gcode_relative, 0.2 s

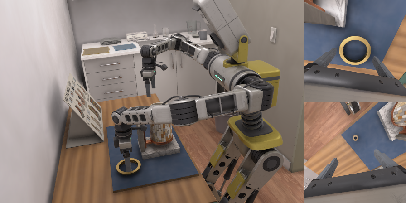R 375 -276 1006, 0 0 -100, 36 93 0, 110. L 543 95 858, 0 1 -100, 0 100 1, 110. Base. Camera 531 1052 1551, -11 -90 -42, -99 15 -8

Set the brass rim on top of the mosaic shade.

T1 G91 G1 X0.0 Y0.0 Z0.0 A0.0 B0.0 C0.0 S110.0
T2 G91 G1 X-0.2 Y-0.8 Z-12.3
